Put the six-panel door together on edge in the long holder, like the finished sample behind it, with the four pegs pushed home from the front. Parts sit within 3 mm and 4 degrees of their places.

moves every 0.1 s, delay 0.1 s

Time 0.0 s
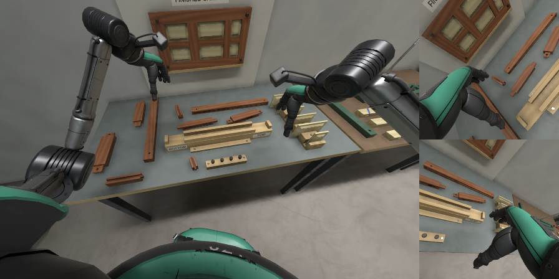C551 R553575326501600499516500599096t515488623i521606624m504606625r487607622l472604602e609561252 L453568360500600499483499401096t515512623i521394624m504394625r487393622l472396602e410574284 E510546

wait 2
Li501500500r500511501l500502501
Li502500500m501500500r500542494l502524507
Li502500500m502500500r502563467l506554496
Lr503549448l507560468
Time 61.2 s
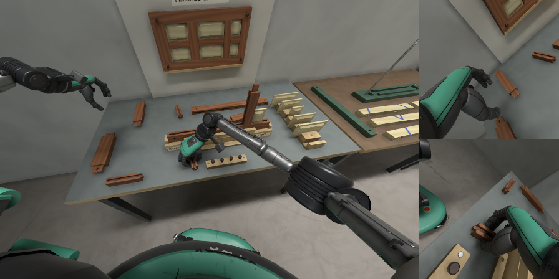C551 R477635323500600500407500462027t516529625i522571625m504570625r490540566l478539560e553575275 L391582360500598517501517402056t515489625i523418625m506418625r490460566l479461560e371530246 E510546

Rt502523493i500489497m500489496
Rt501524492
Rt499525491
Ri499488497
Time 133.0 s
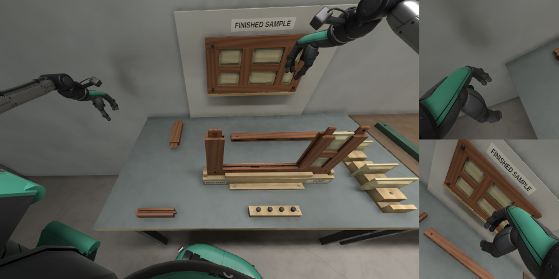C546 R568549369497598517482483597028t515526624i523568626m506568625r490540566l478539560e598538263 L379597384511599496516494402072t515497624i524410625m506409625r490460566l478461559e381537278 E518541

L522495498493483497500
L520492495495482498500
L521496495496481500500
L525505498497481501500
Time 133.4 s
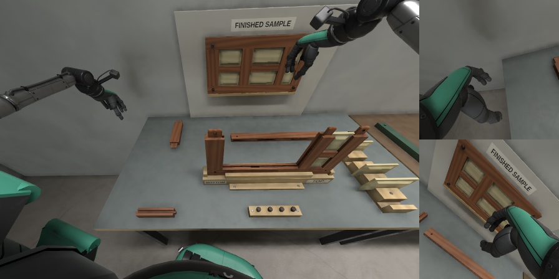C546 R568549369497598517482483597028t515526624i523568626m506568625r490540566l478539560e598538263 L390597383518598489540483410074t515498624i524408626m506409625r490460566l478461560e384537282 E518541

L530513501497481501500
L533521504498481501500
L536526507499481501500e520505524
L537529508500481502500
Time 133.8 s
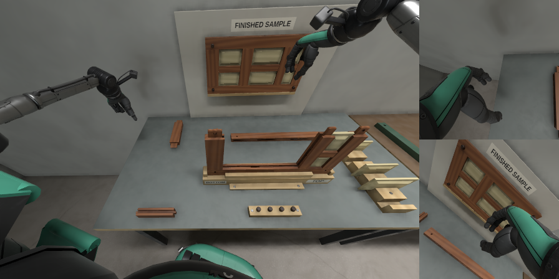C546 R568549369497598517482483597028t515526624i523568626m506568625r490540566l478539560e598538263 L400601383519598490561481423074t515498624i524408626m506409625r490460566l478461560e388538287 E518541

L538528508501481502500
L537527506502481502500
L535523505504481502500
L532519504506482502500
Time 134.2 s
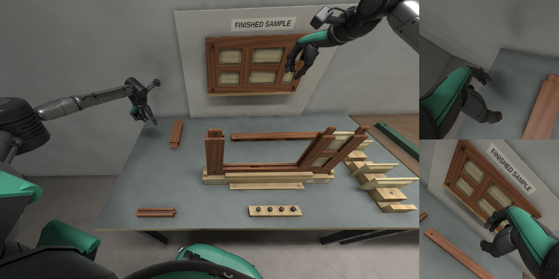C546 R568549369497598517482483597028t515526624i523568626m506568625r490540566l478539560e598538263 L418614387517598497583484447074t515498624i524408626m506409625r490460566l478461560e399542297 E518541

L531516504507483502500
L529513503507483502500
L528511502508483502500
L526509501509483503500e526506511
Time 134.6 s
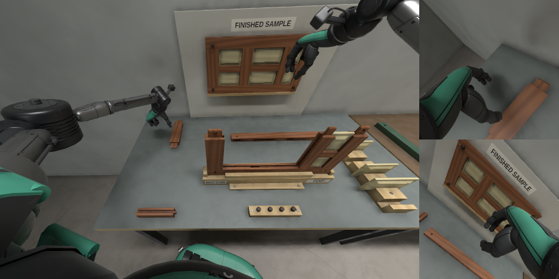C546 R568549369497598517482483597028t515526624i523568626m506568625r490540566l478539560e598538263 L431622390513599511595491469074t515498624i524408626m506409625r490460566l478461560e410547304 E518541

L525507501510484503500
L522504501510485503500
L519503499509487502500
L514502499506491501500
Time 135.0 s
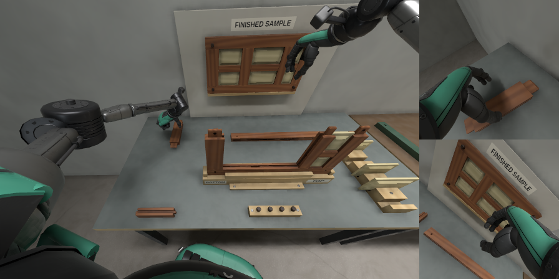C546 R568549369497598517482483597028t515526624i523568626m506568625r490540566l478539560e598538263 L442625391504596528600498492074t515498624i524408626m506409625r490460566l478461560e421550308 E518541

L508501500504494501500
L503500500
hold
hold
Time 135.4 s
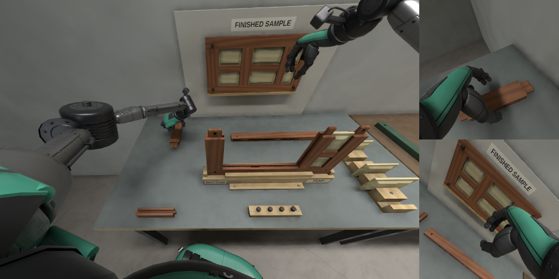C546 R568549369497598517482483597028t515526624i523568626m506568625r490540566l478539560e598538263 L446625391499594534600500502074t515498624i524408626m506409625r490460566l478461560e426552309 E518541

hold
hold
L500501499
hold
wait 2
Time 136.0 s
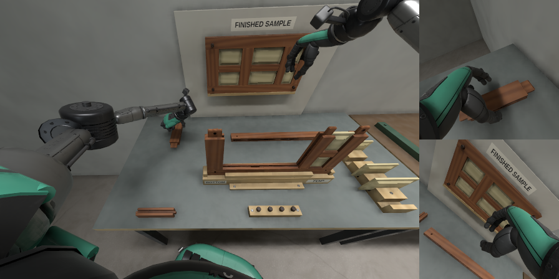C546 R568549369497598517482483597028t515526624i523568626m506568625r490540566l478539560e598538263 L446626391499594534600500501074t515498624i524408626m506409625r490460566l478461560e426552309 E518541

L500499500
Le500510497
Le499518494
Le500520493
Le501519494
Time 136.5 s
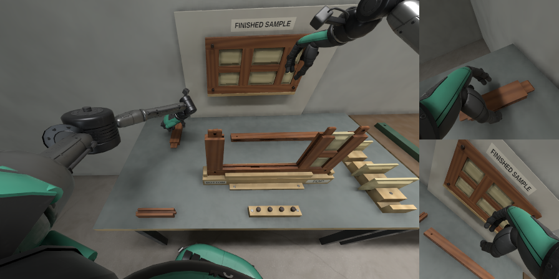C546 R568549369497598517482483597028t515526624i523568626m506568625r490540566l478539560e598538263 L446626391500594534600500501074t515498624i524408626m506409625r490460566l478461560e426556308 E518541

Le502518494
Le503518493
L500500500e504518493
Le506517493
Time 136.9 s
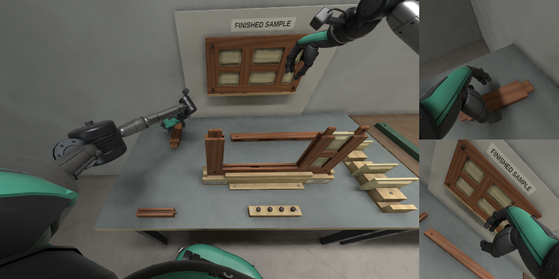C546 R568549369497598517482483597028t515526624i523568626m506568625r490540566l478539560e598538263 L446626391500594534600500501074t515498624i524408626m506409625r490460566l478461560e426564305 E518541

Le507517493
Le508517493
Le508516493
L499499500
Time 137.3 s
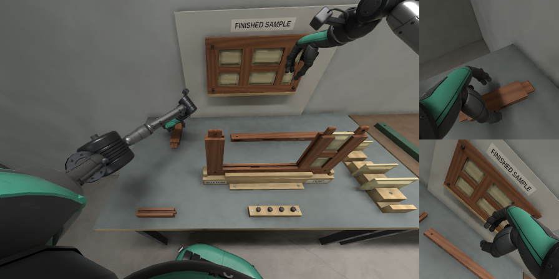C546 R568549369497598517482483597028t515526624i523568626m506568625r490540566l478539560e598538263 L446626391500594534600500501074t515498624i524408626m506409625r490460566l478461560e429571302 E518541

hold
hold
hold
L500507500
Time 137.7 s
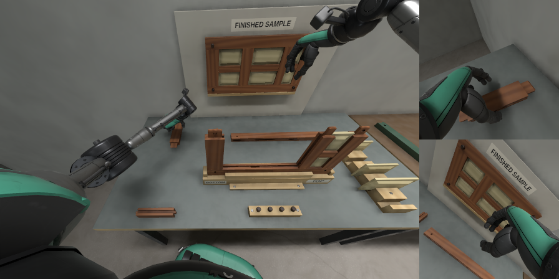C546 R568549369497598517482483597028t515526624i523568626m506568625r490540566l478539560e598538263 L446626391500594534600500501074t515498624i524408626m506409625r490460566l478461560e430573301 E518541

L500514500
L500519500
L500520500500500501500
L500519500
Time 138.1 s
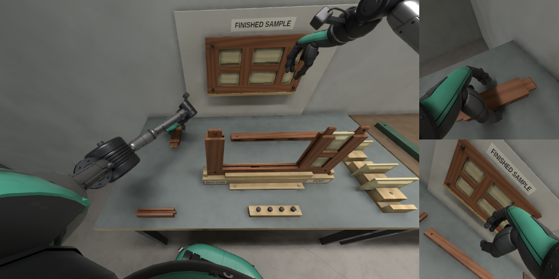C546 R568549369497598517482483597028t515526624i523568626m506568625r490540566l478539560e598538263 L446631391500594534600500501074t515498624i524408626m506409625r490460566l478461560e432574300 E518541

L500515500
L500509499
hold
hold
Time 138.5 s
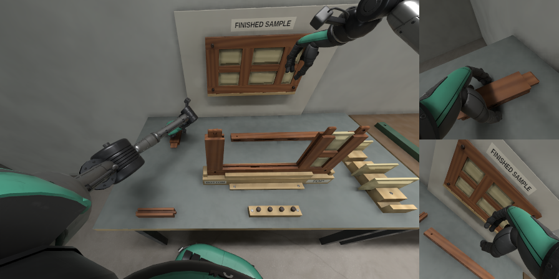C546 R568549369497598517482483597028t515526624i523568626m506568625r490540566l478539560e598538263 L446638391499594534600501501074t515498624i524408626m506409625r490460566l478461560e435576300 E518541

hold
Lt502484501i497508500m498506500
Lt501486501i499506501m497503502
Lt501485500i501508500m497508499
Lt501485499i502508500m498508499
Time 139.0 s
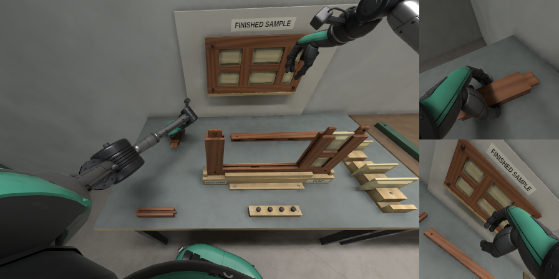C546 R568549369497598517482483597028t515526624i523568626m506568625r490540566l478539560e598538263 L445638391499594534600501501058t516487625i522414626m505413626r490460566l478461560e435576300 E518541

L500500500t501486499i501508500m499508499
Lt501486498i500508499m500507498
Lt500486498m501507498
Lt499485498m501507499
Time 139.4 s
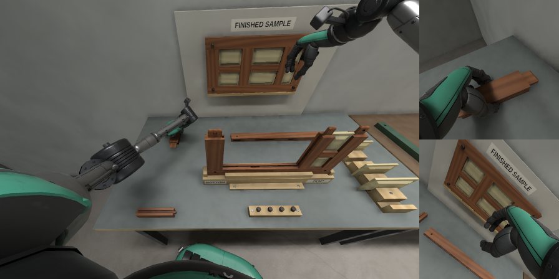C546 R568549369497598517482483597028t515526624i523568626m506568625r490540566l478539560e598538263 L445638391499594534600501501045t517478625i524419626m503418625r490460566l478461560e435576300 E518541

Lt498485498i500507500
hold
hold
L500493500t500487498
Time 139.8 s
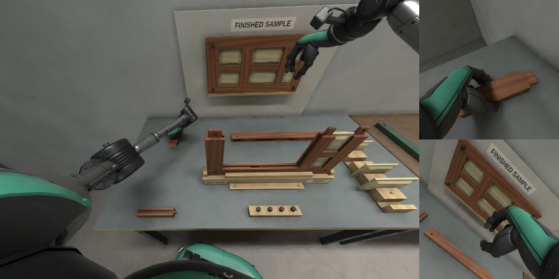C546 R568549369497598517482483597028t515526624i523568626m506568625r490540566l478539560e598538263 L446637391499594534600501501044t516477626i524419626m503418625r490460566l478461560e435576300 E518541

L501485500500501500500
L506473499500505502500
L513466497499509503500
L518467497498513505500
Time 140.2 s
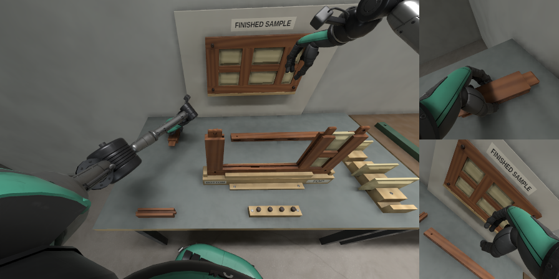C546 R568549369497598517482483597028t515526624i523568626m506568625r490540566l478539560e598538263 L446633391499594534600501500044t515478626i525419626m503418625r490460566l478461560e432575300 E518541

L522472497497516506500
L524475497497518507500
L525476496497518507500
L524477496497518506500
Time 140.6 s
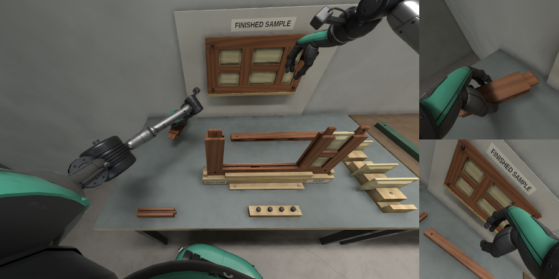C546 R568549369497598517482483597028t515526624i523568626m506568625r490540566l478539560e598538263 L454620390499595531597508479044t515478626i525419626m503418625r490460566l478461560e429573301 E518541

L524477496497517506500e497491505
L524477495497517507500
L524478494497518507500
L524479494498518507500
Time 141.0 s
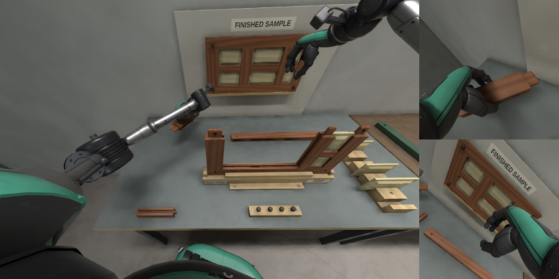C546 R568549369497598517482483597028t515526624i523568626m506568625r490540566l478539560e598538263 L466609388496596527585517451044t515478626i525419626m503418625r490460566l478461560e428570302 E518541

L523480494498517508500
L523481493498517508500
L523483491498517508500
L523483491498517508500
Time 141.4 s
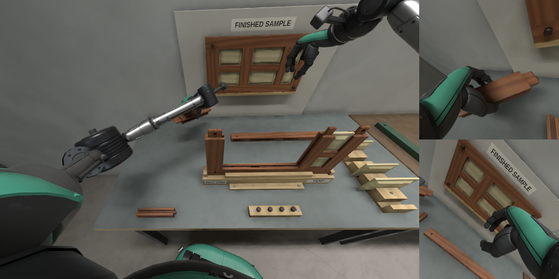C546 R568549369497598517482483597028t515526624i523568626m506568625r490540566l478539560e598538263 L476601385492597525567524429044t515478626i525420626m503418625r490460566l478461560e428567304 E518541

L523484490499517508500
L523486489499517508500e500491504
L522487489499517509500
L521488488499517509500
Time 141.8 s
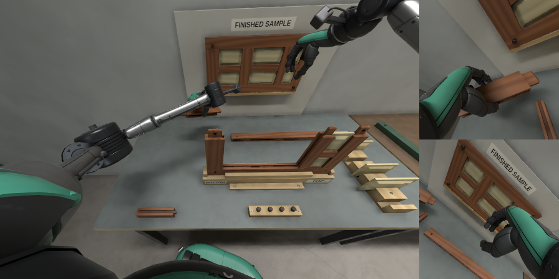C546 R568549369497598517482483597028t515526624i523568626m506568625r490540566l478539560e598538263 L486594381486596525543529415044t515478626i525420626m503418625r490460566l478461560e429564305 E518541

L521489487500517509500
L521489486500516509500
L521489485500516510500
L521491484501516510500
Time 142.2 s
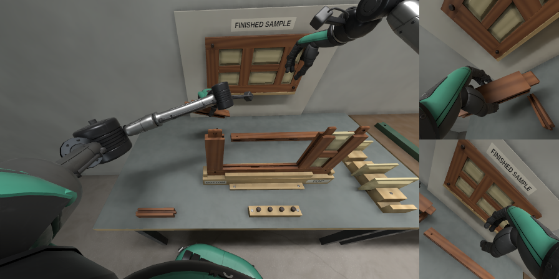C546 R568549369497598517482483597028t515526624i523568626m506568625r490540566l478539560e598538263 L495589376479593529516533407044t515478626i525420626m503418625r490460566l478461560e430562307 E518541

L521491484502516510500
L520491484501516510500
L519491483501516510500e501492503
L519491482502516510500e501492503
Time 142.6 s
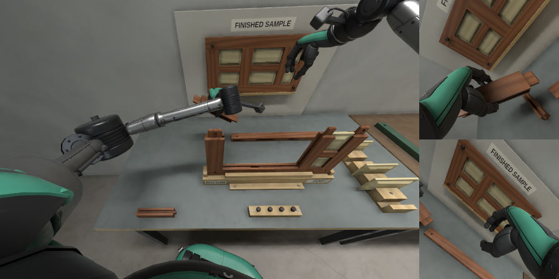C546 R568549369497598517482483597028t515526624i523568626m506568625r490540566l478539560e598538263 L504586369473589536488534407044t515478626i525420626m503418625r490460566l478461560e431560308 E518541

L518491482503516510500e501493503
L518493481503516510500e502494503
L518493481503515510500
L517494480504515510500
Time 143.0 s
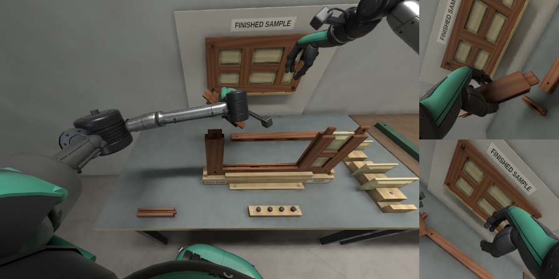C546 R568549369497598517482483597028t515526624i523568626m506568625r490540566l478539560e598538263 L512582362470583547461534415044t515478626i525420626m503418625r490460566l478461560e432557309 E518541

L516494479505515510500
L516495478505515510500
L516496478505515511500
L515498478506515511500
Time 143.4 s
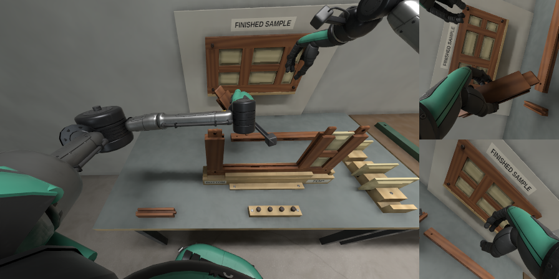C546 R568549369497598517482483597028t515526624i523568626m506568625r490540566l478539560e598538263 L518580354469576557440532426044t515478626i525420626m503418625r490460566l478461560e433555310 E518541

L514499477506515510500
L513500476506515510500e502494502
L513500475507514510500e503493502
L513502475507514510500
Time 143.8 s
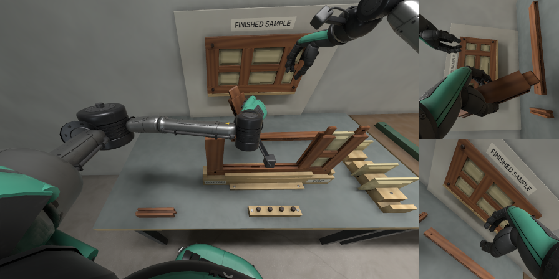C546 R568549369497598517482483597028t515526624i523568626m506568625r490540566l478539560e598538263 L526579344473564572419525448044t515478626i525420626m503418625r490460566l478461560e434553310 E518541

L513502475508514510500
L512504475508514509500
L511504475508514509500
L511504475508514510500
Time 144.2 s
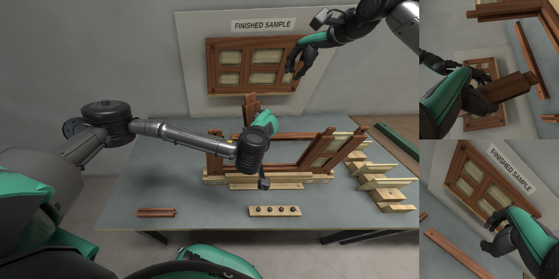C546 R568550369497598517482483597028t515526624i523568626m506568625r490540566l478539560e598538263 L532580334481551584407517469044t515478626i525420626m503418625r490460566l478461560e436553311 E518541

L510505475509514509500
L509506476508513508500e506495502
L508507479507512508500
L506510486505508506500
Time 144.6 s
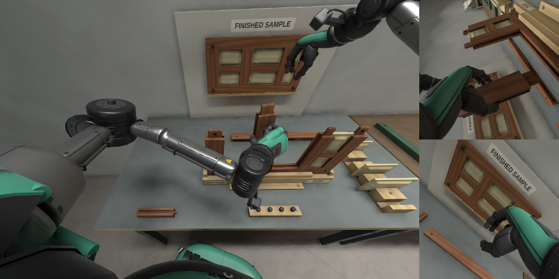C546 R568549369497598517482483597028t515526624i523568626m506568625r490540566l478539560e598538263 L537582323494538592401506491044t515478626i525420626m503418625r490460566l478461560e439551312 E518541

L503512493502504502500
L501508498
hold
hold
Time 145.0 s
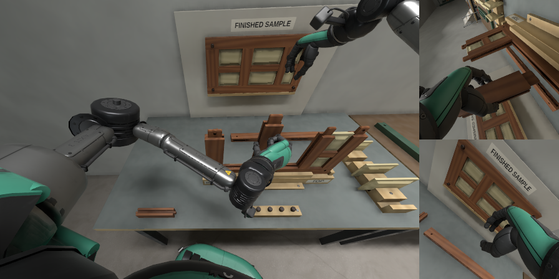C546 R568549369497598517482483597028t515526624i523568626m506568625r490540566l478539560e598538263 L539586319500534594400502499044t515478626i525420626m503418625r490460566l478461560e440552311 E518541

L500499500500500501500
hold
hold
L498502499500500499500
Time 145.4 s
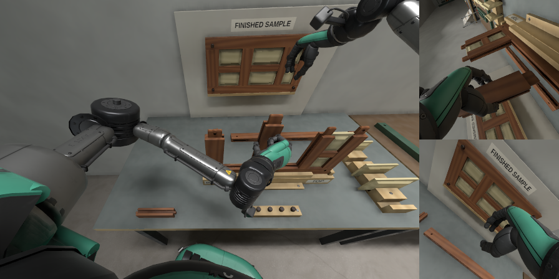C546 R568549369497598517482483597028t515526624i523568626m506568625r490540566l478539560e598538263 L539586319499534594400501499044t515478626i525420626m503418625r490460566l478461560e440552312 E518541

L497504499501500499500
L497505499501499499500
L498505500501499499500
L499503500
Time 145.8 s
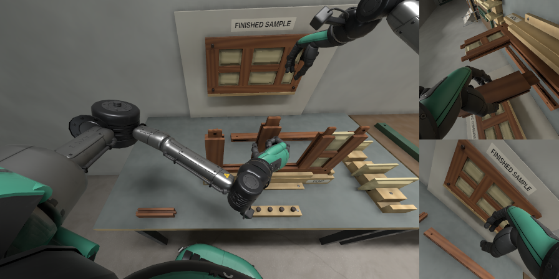C546 R568549369497598517482483597028t515526624i523568626m506568625r490540566l478539560e598538263 L538587319499533594400502498044t515478626i525420626m503418625r490460566l478461560e440553311 E518541

L499502500
L500504499
L500507499
L500508499
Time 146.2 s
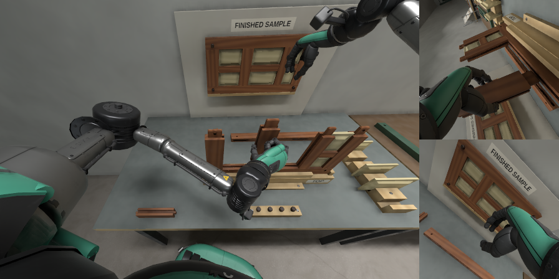C546 R568549369497598517482483597028t515526624i523568626m506568625r490540566l478539560e598538263 L537589319499533595400502498044t515478626i525420626m503418625r490460566l478461560e440554311 E518541

L500508500
L500505500
hold
hold
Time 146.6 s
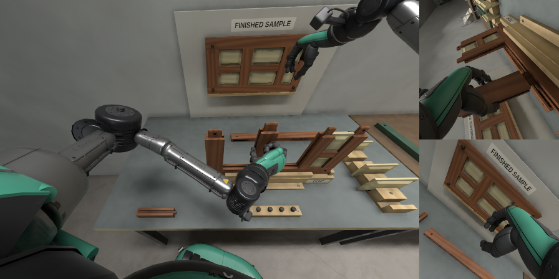C546 R568549369497598517482483597028t515526624i523568626m506568625r490540566l478539560e598538263 L537592319499533595400503498044t515478626i525420626m503418625r490460566l478461560e440556310 E518541

hold
L500502500
L500505500
L500508500e502501500
L500510499
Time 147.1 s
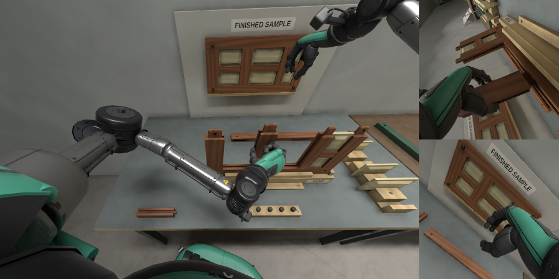C546 R568549369497598517482483597028t515526624i523568626m506568625r490540566l478539560e598538263 L537594319499533595400502498044t515478626i525420626m503418625r490460566l478461560e440557310 E518541

L500509499
L500507499
hold
L500500500
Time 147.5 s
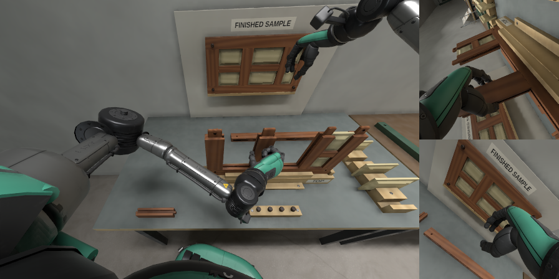C546 R568549369497598517482483597028t515526624i523568626m506568625r490540566l478539560e598538263 L537597319499532595400502498044t515478626i525420626m503418625r490460566l478461560e440558310 E518541

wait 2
Rt500497500i500503500m500503500 L500500500t500493499i500504500m500504500
Lt500499500i500500501m500501500
Lt500501500i500499500m500499500
Lt500501500i500499500m500498500
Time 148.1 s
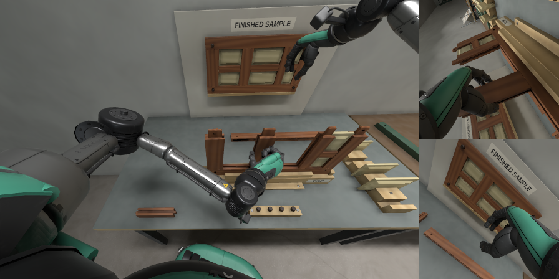C546 R568549369497598517482483597032t515523624i523571626m506570625r490540566l478539560e598538263 L537597319499533595400503498046t515479626i525419627m503418625r490460566l478461560e440558310 E518541

Lt500502500i500498500m500498500
Lt500502500i500497500m500497500
Lt500510499i500492499m501492500
Lt500516498i499489499m502488500
Lt500513499i499493499m502491500
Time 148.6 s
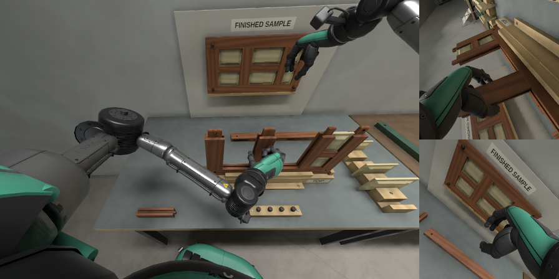C546 R568549369497598517482483597034t515523624i523571626m506571625r490540566l478539560e598538263 L537597319499533595400502498060t515486626i525412626m504411625r490460566l478461560e440558310 E518541

Lt500506499i499499499m502497500
Li500503500m501502500
L501500500i500503500m501504500
L502500500m500504500
Lm500504500
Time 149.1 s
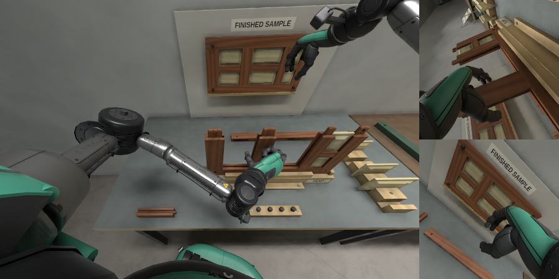C546 R568549369497598517482483597034t515523624i523571626m506571625r490540566l478539560e598538263 L537597319499533595400502498073t515495624i524409625m506406625r490460566l478461560e440558310 E518541

L502499499i500501500m500503500
hold
R502501498 L501500497
R507504496 L500500491
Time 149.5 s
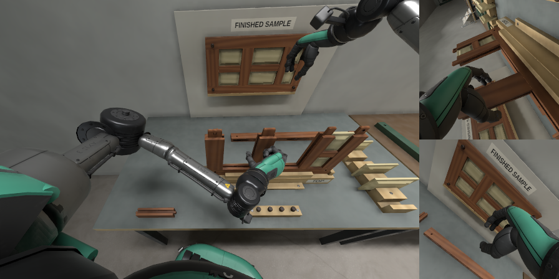C546 R568549369497598517482483597034t515523624i523571626m506571625r490540566l478539560e598538263 L538597319499533595400503498070t515495624i524411625m506411625r490460566l478461560e441558310 E518541

R515510492499501500500 L500500481
R524517487498502500500 L500500470e514508497
R532523482498502500500 L505494466499500500500e521508496
R537526480498502500500 L514483469497499498500e526506496
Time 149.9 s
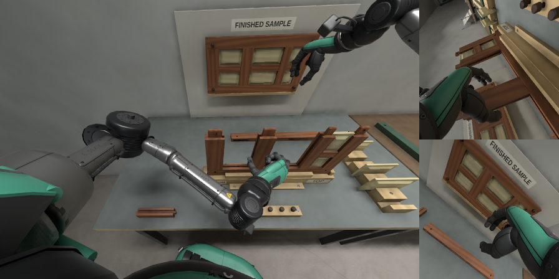C546 R572552366497599516483484597034t515523624i523571626m506571625r490540566l478539560e602540259 L539598313499533595400503498070t515495624i524411625m506411625r490460566l478461560e445560309 E518541

R539527479498502500500 L523472477496499497500
R539528479498502500500 L529464486494499497500
R539528480497502500500 L530458494492498495500
R539528480497503500500 L527453498491497494500e525490498
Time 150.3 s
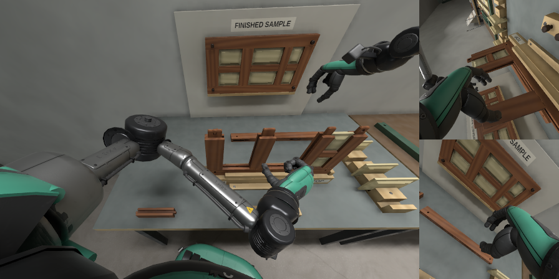C546 R590566356498599513486487598034t515523624i523571626m506571625r490540566l478539560e610546248 L547587301499538592400506497070t515495624i524411625m506411625r490460566l478461560e456562308 E518541

R538528479498503500500 L518451502491496492500e519488500
R538527479498502500500 L508449506490494490500e511489501
R538527479497502500500 L494453512490492489500
R539527479497502499500 L480458518490491488500
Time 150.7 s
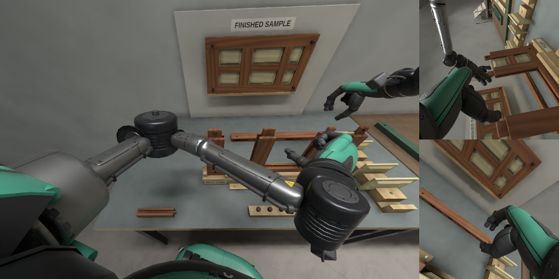C546 R607578347498600510490490599034t515523624i523571626m506571625r490540566l478539560e615550237 L556567302498552586402516488070t515495624i524411625m506411625r490460566l478461560e465557307 E518541

R538528480498502499500 L467467521491490488500
R537528480498502500500 L460473523492490489500
R538528479497503500500e505500485 L457477524492490490500
R539527479497503500500 L456480525492490491500e464501504
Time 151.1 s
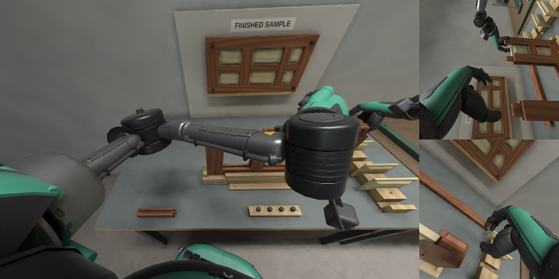C546 R624590338499600506492494600034t515523624i523571626m506571625r490540566l478539560e618552229 L544552310497564577409530472069t515495624i524411625m506411625r490460566l478461560e456558309 E518541

R539527479498502500500 L456482526493490491500
R538528480498502500500 L455482527493490491500
R537527480498502499500 L455484528493491491500
R534524482498502499500 L456486529493491491500
